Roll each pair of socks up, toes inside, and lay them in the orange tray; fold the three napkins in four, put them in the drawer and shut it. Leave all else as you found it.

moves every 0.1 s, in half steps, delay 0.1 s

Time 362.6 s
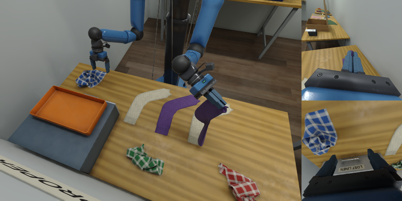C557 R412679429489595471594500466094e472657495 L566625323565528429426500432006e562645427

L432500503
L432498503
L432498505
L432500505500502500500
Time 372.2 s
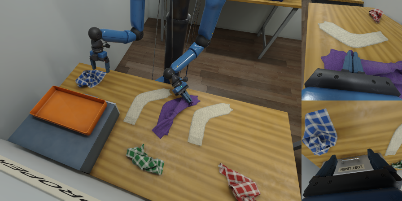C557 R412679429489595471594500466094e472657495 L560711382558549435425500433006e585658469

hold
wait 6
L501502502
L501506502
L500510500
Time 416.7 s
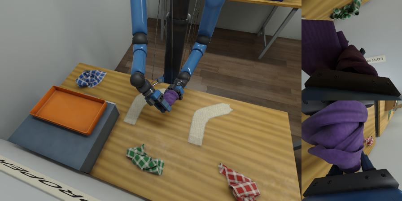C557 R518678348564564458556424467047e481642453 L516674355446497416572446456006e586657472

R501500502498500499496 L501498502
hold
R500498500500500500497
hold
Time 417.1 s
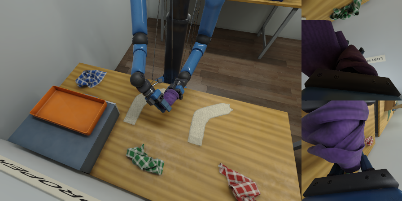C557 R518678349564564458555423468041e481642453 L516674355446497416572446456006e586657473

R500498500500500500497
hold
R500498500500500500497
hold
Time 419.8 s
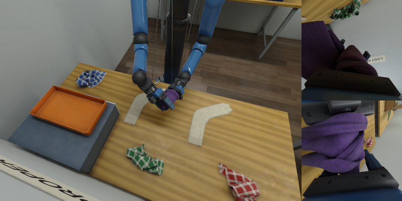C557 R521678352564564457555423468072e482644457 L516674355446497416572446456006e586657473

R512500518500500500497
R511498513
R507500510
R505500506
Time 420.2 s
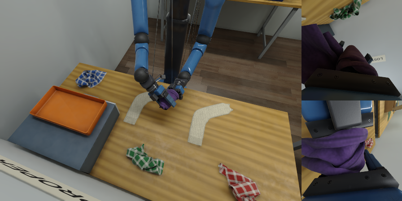C557 R523678355564564457555423468069e483646460 L516674355446497416572446456006e586657473

hold
hold
R500498500502500501497
R500498500502500501496
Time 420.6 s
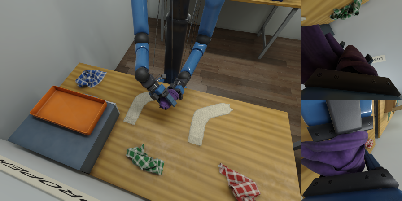C557 R523678356564564457555423468069e483647461 L516674355446497416572446456006e586657473

hold
R500498500498500499497
hold
R500498500500500500497
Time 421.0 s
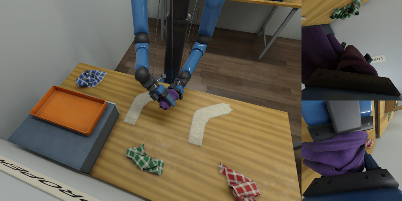C557 R523678356564564458556424467063e483647460 L516674355446497416572446456006e586657473

hold
hold
R502498499500500500497
hold
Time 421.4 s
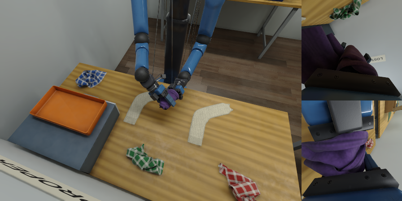C557 R523678356564565458556424467060e483647460 L516674355446497416572446456006e586657473

hold
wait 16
L500500500
hold
hold
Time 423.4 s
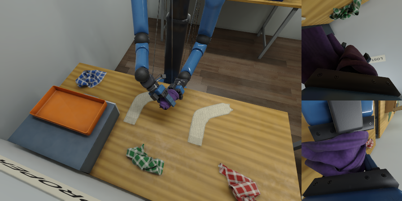C557 R523678356563565458556424467058e483647460 L516673355446497416572446456006e586657473

hold
L499500502500500500510
L499500502500500500507
hold
L500500500
hold
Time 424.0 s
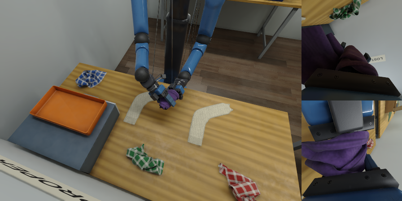C557 R523678356563565458556424467060e483647460 L516673355446497416572445456011e586657473

hold
hold
R502498501501500498496 L501502504
R502498501501500498509 L502502507
L504502509
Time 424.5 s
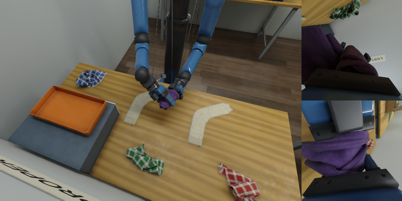C557 R523678356563565458556424467060e483646460 L517673355446497416572445456010e586657473

R501496498498502499500 L505502512
L505502512
L505502512
L505502512
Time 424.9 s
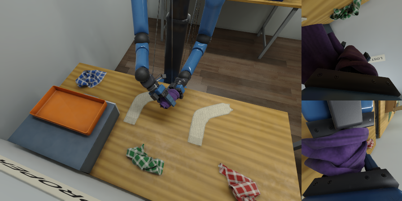C557 R523678356563565458556424467060e483647461 L517674357447497416572446456011e587657474

L505502512
L505502510
L505502510
hold
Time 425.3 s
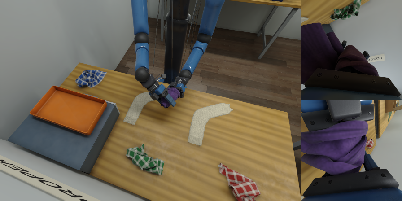C557 R523678356563565458556424467059e483647461 L518674359447497416572446456012e588657476

L501500504
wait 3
R501498498
hold
hold
R500498500500500500510
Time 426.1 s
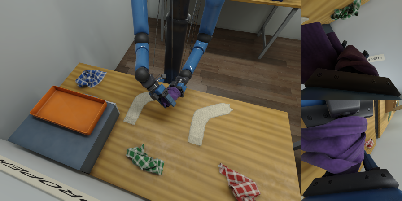C557 R523678356563565458556424467059e483647461 L519674359447497416572446457012e589657477

hold
R498496499500500500511
R495494503
R493492504499500498522
R492492506 L499500502
R491490508500500500509
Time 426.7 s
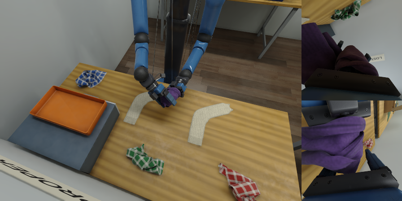C557 R522677356564564457555423467081e483647461 L519674360446497416572446456013e589657477

R489488509
R487488511500500500504
R482482513
R477476516
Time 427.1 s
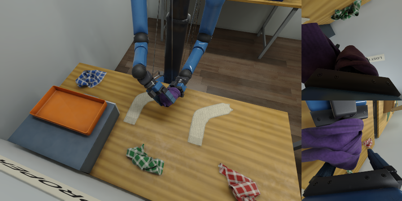C557 R520674358564564457555423467094e482648462 L519674360446497416572446456013e589657477

R472470519
R469468522
R472470525
R480476526
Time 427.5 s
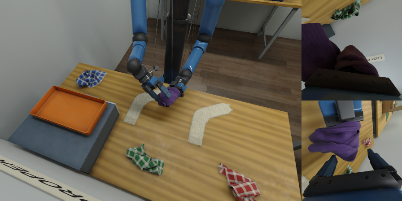C557 R513668363564564457555423468094e480649465 L519674360446497416572446456013e589657477

R491484524
R501492525
R507498525
R510502522
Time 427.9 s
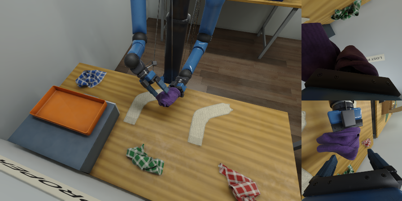C557 R512665368564564457555423467094e479651469 L519674360446497416572446456013e589657477

R508502515
R506500508
hold
hold
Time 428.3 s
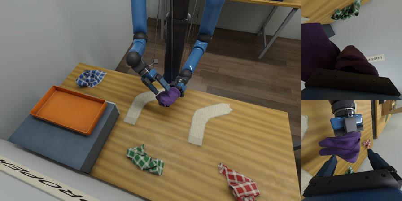C557 R513665371564564457555423467094e480652472 L519674360446497416572446456013e589657477

hold
hold
hold
hold
hold
hold
hold
hold
R499500502
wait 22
R503502497
R507506496
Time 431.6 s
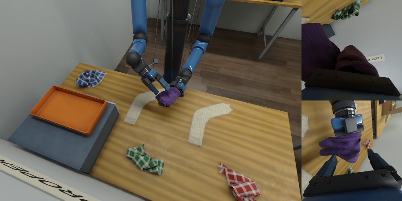C557 R513665371564564457555423467094e480652472 L519674360446497416572446456013e589657477

R515514492
R520522487
R526526482
R530528482
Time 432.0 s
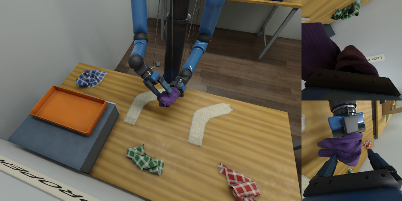C557 R517669369564564457555423467094e481652471 L519674360446497416572446456013e589657477

R530530482
R528530481
R526528482
R523524486
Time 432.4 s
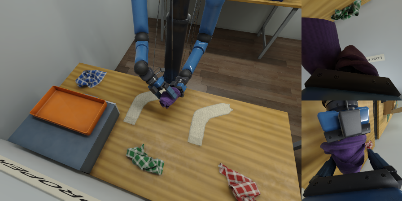C557 R523676365564564457555423467094e483651469 L519674360446497416572446456013e589657477

R515516490
R508508494
R505504497
hold
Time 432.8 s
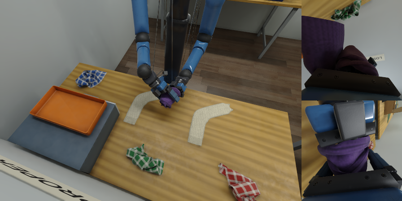C557 R526679362564564457555423467094e484650467 L519674360446497416572446456013e589657477

hold
R499498502502500501497
hold
hold
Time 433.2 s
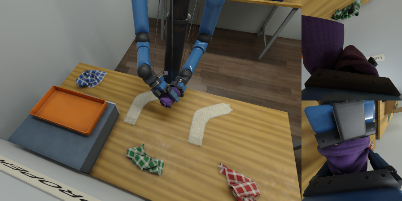C557 R527679363564564458555424467094e484650467 L519674360446497416572446456013e589657477

hold
R500500500500500500497
hold
R500498500500500500497
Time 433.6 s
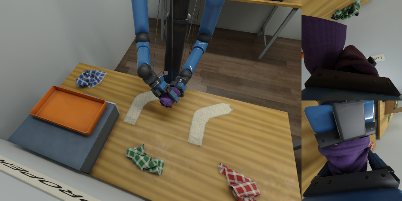C557 R526679363564564458555424467088e484650467 L519674360446497416572446456013e589657477

hold
hold
R500500500498500499497
hold
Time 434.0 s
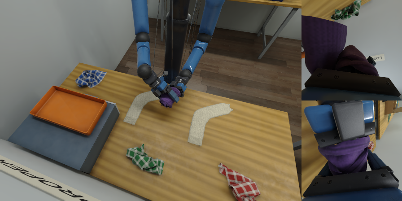C557 R527679363564564458555424467082e484650467 L519674360446497416572446456013e589657477

R500500500500500500497
hold
R500500500500500500497
hold
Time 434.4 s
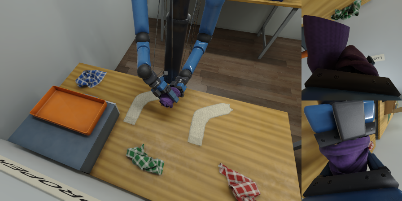C557 R526679362564564457555423467076e484650467 L519674360446497416572446456013e589657477

R500500500500500500497
hold
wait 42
R499498502500500500497
hold
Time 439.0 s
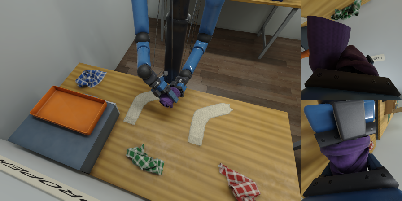C557 R526679362564564457555423467073e484650467 L519674360446497416572446456013e589657477

hold
R502500501500500500497
hold
R500500500500500500497
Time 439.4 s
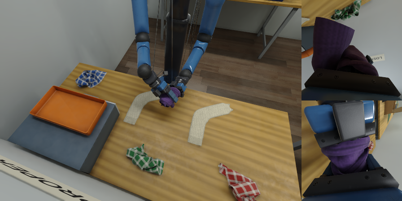C557 R527679363564564457555423467068e484650467 L519674360446497416572446456013e589657477

hold
R500500500500500500497
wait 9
L501498502
L503500505
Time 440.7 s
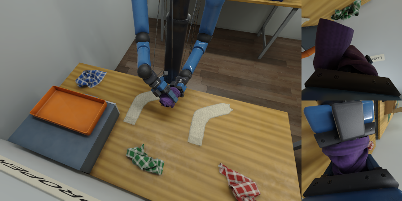C557 R527679362564564458555423467065e484650467 L519674360446497416572446456012e589657477

L504500507
L506500508
L506498508
L505498510
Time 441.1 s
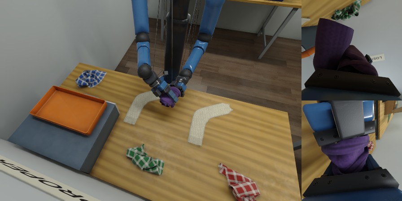C557 R527679363564564458555423467065e484650467 L519674360446497416572446456012e589657478

L505500510
R496500499500500500497 L506500508
L506500508
L506500508
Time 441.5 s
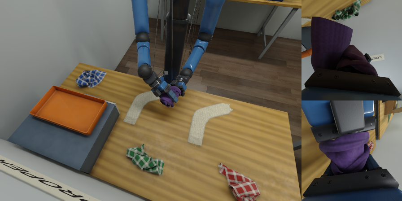C557 R527679363564564458555424467065e484650467 L520674362446497416572446456012e590657479

hold
hold
R499500498500500500497
hold
hold
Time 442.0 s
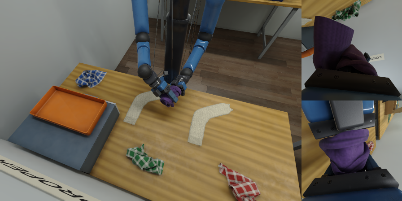C557 R527679363564565458556424467062e484650467 L521674362446497416572446456011e590657480

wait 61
R498498501 L503498505502500501500
R499498504502500499500 L504498507502498499500
R502498509506498495500 L505498512507498496500
R504498514509496492500 L506500516510498495500
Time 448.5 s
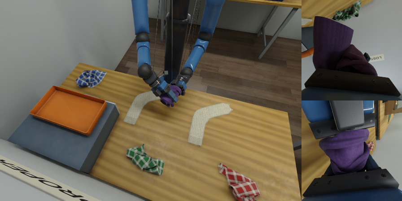C557 R527679363564565459555424466062e484650467 L521674363447498415571446456011e591656480

R505498518513496491500 L507500521513496491500
R507496521513496491500 L508498521515496492500
R508496521513496489500 L510498522515494492500
R508496521515496490500 L510500522513496489500
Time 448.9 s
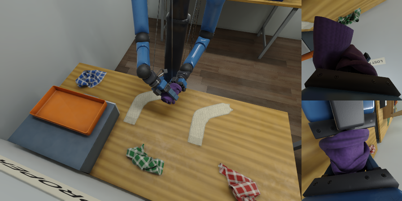C557 R528678367569564466552424461062e484650466 L522674366449509414569446453011e593656484

R507496521515496490500 L509498519513496489500
R507496521513496489500 L509500519515496492500
R505498518513496489500 L509500519515496492500
R505496518515496490500 L509500519515496492500
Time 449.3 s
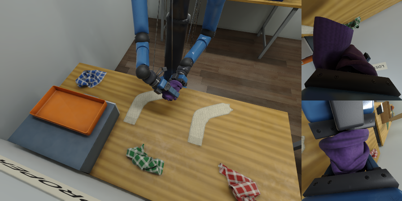C557 R531678372575562475548425455062e483649466 L524674370453522415567446449011e596655487

R505496518515496490500 L509498519515494492500
R505496518513496491500 L507500519515496492500
R503496511508498494500 L505500512510498495500
hold
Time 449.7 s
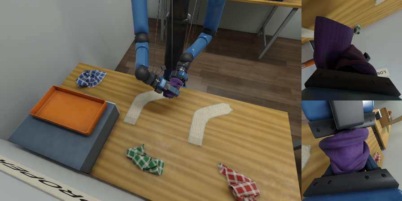C557 R532677376579559484544427448062e483649465 L525674374458534416565447445011e598654487

hold
hold
R502498507507498496500 L504500507506498495500
R506498516513496491500 L507500512510496493500
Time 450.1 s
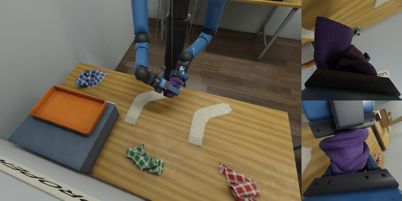C557 R532677377580558486543427447062e483649465 L526674375458537417564447445011e598654487

R507496519515496490500 L508500517515494492500
R507496519515496490500 L508500517515494490500
R507496519515496490500 L508500515515496492500
R508496517515496490500 L508500515515496492500
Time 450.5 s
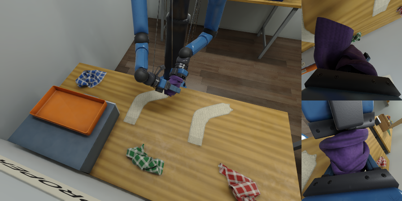C557 R534677381584554495540431440062e483648464 L527674378465548420563449441011e599654486

R506496516515494490500 L506500514515494492500
R504494516513494489500 L506500514515494492500
R506496516513496489500 L506500514515494492500
R506496516515496490500 L506500514513494489500
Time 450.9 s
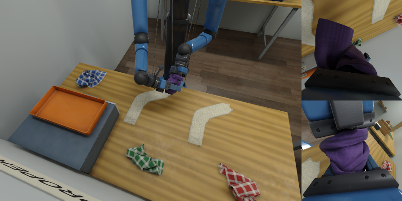C557 R536676385588547504538435434062e483648462 L529675382471559425562452438011e598655484

R504496516515494490500 L506500514513494491500
R504496514515494490500 L507500512515494492500
R505496512515496492500 L507500510515494492500
R505496512515496492500 L507500512515494492500
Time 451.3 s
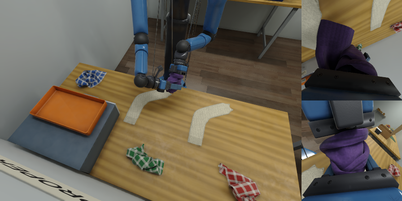C557 R537675388591540513536440428062e482647460 L530675385478569431561454435011e596656481

R504494514515494490500 L505500512515494492500
R502494513515494490500 L505500512515494492500
R503496511513494491500 L505502510513494491500
R504496509513494491500 L505502510513494491500
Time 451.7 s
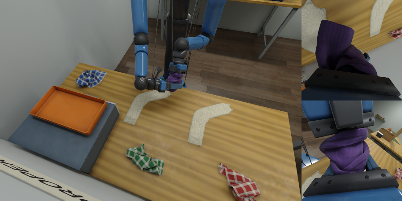C557 R538675391592532521536446424062e482645458 L531675387486577438561458433011e593657477

R504496509515494492500 L506502508515492492500
R504496509515494492497 L506502508515492492500
R504496509515494492500 L504500507515494492500
R502496509515494490500 L504500507515494492500
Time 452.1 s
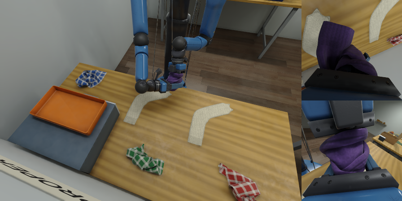C557 R539674393593524528536452420062e483643455 L532675389494584447562461432011e588657473

R502496507515494490500 L504502507513492491500
R502496507515494492500 L505502506513492491500
R500496506512494493500 L503500505513494491500
R501494504510494493500 L503500503510494493500
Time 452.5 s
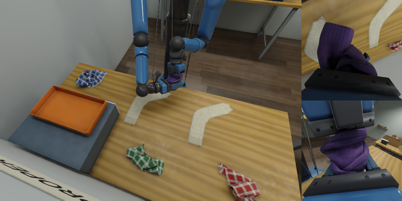C557 R539673394593514535537459417061e483640450 L533675390502590456563465431011e583658468

R501496504507496496500 L503500503507496496500
R499498502505498497500
L502502501501498498500
hold
